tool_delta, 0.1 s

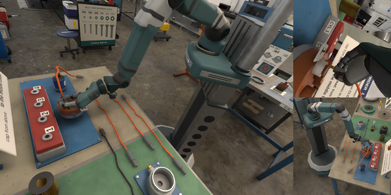R -234 452 451, -93 35 14, -15 0 -99, 13, tips 15 35 123, 21 62 125, 4 64 125. Base. Camera 1403, 13 63 76, 98 -21 0

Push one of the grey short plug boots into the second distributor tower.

R510496503501500500488t503530486i499480492m500488495 B500500500
